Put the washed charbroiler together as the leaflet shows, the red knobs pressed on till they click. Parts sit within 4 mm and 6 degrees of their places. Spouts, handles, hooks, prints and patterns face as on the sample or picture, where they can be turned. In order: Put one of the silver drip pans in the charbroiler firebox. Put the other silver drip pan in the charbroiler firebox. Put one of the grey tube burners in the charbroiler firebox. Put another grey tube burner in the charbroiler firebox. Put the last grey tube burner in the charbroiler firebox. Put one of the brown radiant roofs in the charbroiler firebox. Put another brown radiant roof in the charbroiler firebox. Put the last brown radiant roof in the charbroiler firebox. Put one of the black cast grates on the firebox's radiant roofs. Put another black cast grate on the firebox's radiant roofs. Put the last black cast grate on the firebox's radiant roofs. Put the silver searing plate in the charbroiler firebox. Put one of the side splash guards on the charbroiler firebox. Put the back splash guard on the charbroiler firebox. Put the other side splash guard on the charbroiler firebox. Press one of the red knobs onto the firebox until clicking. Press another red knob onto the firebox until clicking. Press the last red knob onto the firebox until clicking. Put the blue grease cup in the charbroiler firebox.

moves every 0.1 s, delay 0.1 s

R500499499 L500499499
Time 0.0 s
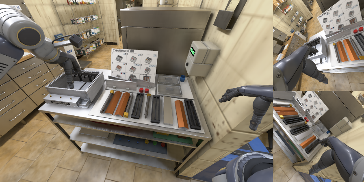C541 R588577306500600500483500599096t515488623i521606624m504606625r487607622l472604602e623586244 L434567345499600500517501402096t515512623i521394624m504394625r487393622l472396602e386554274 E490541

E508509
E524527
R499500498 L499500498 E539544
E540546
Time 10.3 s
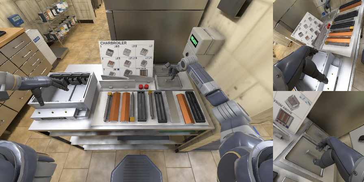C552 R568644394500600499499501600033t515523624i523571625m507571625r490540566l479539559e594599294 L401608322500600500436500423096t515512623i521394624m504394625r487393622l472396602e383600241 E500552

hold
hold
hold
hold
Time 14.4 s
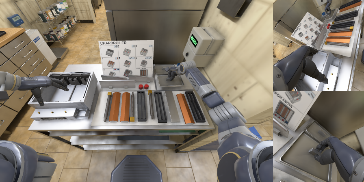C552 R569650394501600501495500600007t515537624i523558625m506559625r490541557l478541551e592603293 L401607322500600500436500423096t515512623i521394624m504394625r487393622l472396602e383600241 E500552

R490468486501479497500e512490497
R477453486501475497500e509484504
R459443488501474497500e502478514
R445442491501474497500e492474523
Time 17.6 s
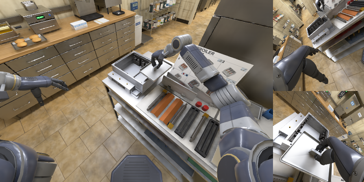C552 R535616388508599508433499574007t515537624i523558625m506559625r490542556l478542551e591587302 L401608322500600500436500423096t515512623i521394624m504394625r487393622l472396602e383600243 E500552

B498496535
B499497524
B499499514
hold
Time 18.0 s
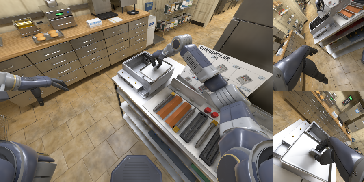C552 R535615388508599508433499574007t515537624i523558625m506559625r490542556l478542551e590587303 L401607322500600500436500423096t515512623i521394624m504394625r487393622l472396602e383600242 E500552

hold
hold
hold
R501499501t502520492i498488495r500501499
R502500505
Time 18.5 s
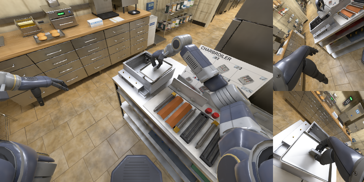C552 R535616388508599508433499574007t515537624i523558625m506559625r490542556l478542551e590587303 L401607322500600500436500423096t515512623i521394624m504394625r487393622l472396602e383600241 E500552

R502504514501500500500
R503511523
R503517526501501500500
R503519525
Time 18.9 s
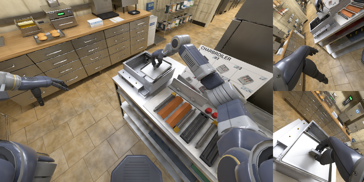C552 R535618394507599508433499574007t514537624i524558625m506559625r490543556l478542551e586586306 L401607322500600500436500423096t515512623i521394624m504394625r487393622l472396602e383600241 E500552

R503514517
R502506508502500500500
R501501502
hold
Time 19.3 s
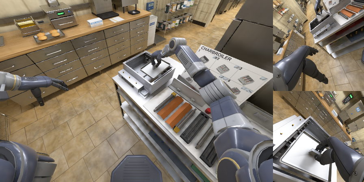C552 R536625402508599509434498575007t514537624i524558625m506559625r490543556l478542551e580586308 L401608322500600500436500423096t515512623i521394624m504394625r487393622l472396602e383600240 E500552

hold
hold
hold
R501503498
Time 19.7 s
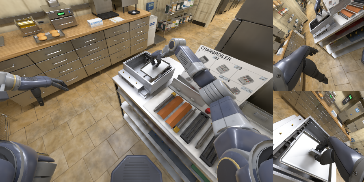C552 R536625403508599510434498575007t514537624i524558625m506559625r490543556l478542551e579586308 L401607322500600500436500423096t515512623i521394624m504394625r487393622l472396602e383600241 E500552

R501507497500501501500
R501511498
R501512498500500500500
R500512498
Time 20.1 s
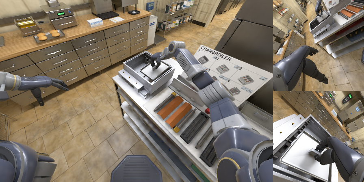C552 R536629403507599510434497575007t514537624i524558625m506559625r490543556l478542551e579588308 L401607322500600500436500423096t515512623i521394624m504394625r487393622l472396602e383600241 E500552

R501511499
R501508499
R501505498
R498503496
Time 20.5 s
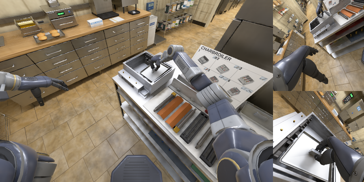C552 R536634403507599510434498575007t514537624i524558625m506559625r490543556l478542551e578590307 L401607322500600500436500423096t515512623i521394624m504394625r487393622l472396602e383600241 E500552

R497503494
R499507496498500502500
R502512498497500504500
R503518497497500504500e496502501
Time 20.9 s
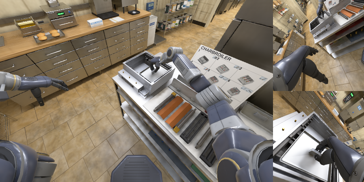C552 R535637402506600508434498576007t514537624i523558625m506559625r490543556l478542551e578592307 L401607322500600500436500423096t515512623i521394624m504394625r487393622l472396602e383600241 E500552

R504522496497500504500
R504524495497500503500
R504523496498500502500
R503515497
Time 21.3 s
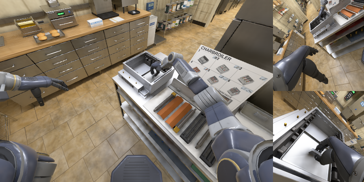C552 R537648401501600504435498576007t514537624i523558625m506559625r490543556l478542551e577594306 L401607322500600500436500423096t515512623i521394624m504394625r487393622l472396602e383600241 E500552

R502510497
R501508498
R501509499
R500508499
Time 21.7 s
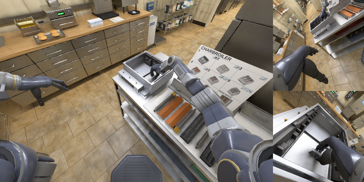C552 R537653401500600503435498576007t514537624i523558625m506559625r490543556l478542551e575596306 L401608322500600500436500423096t515512623i521394624m504394625r487393622l472396602e383600241 E500552

R500505499500500501500
R500501500
hold
hold
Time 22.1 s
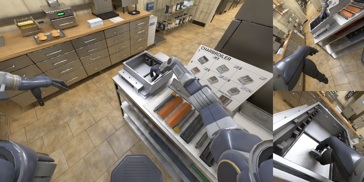C552 R537655402499600503435497576006t514537624i523558625m506559625r490543556l478542551e573596307 L401607322500600500436500423096t515512623i521394624m504394625r487393622l472396602e383600241 E500552

hold
R501499499
hold
hold
R501499498
R501498498
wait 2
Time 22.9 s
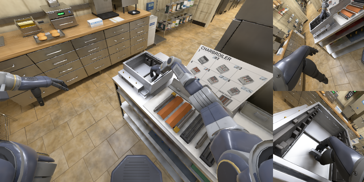C552 R537654401499600503435497576006t514537624i523558625m506559625r490543556l478542551e573596307 L401608322500600500436500423096t515512623i521394624m504394625r487393622l472396602e383600241 E500552

hold
R500500499t502515495i498491497m500494498
R500500498t501504499i499497499m500498499
R501501497t500499500i500501500m500501500
Rt500498500i500502500m500502500
Rt500497500i500503500m500503500
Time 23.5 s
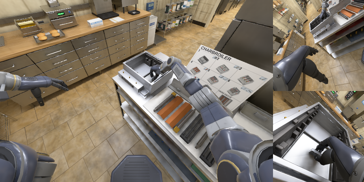C552 R537655401499600503435497576009t514535624i523559625m506560625r490543556l478542551e573596307 L401608322500600500436500423096t515512623i521394624m504394625r487393622l472396602e383600241 E500552

Rt500495500i500504500m500504500r500500501
Rt501492500i500507500m500507500r500499502l500500503
Rm500505500r500498506l501498505
Rr500499504l501497506
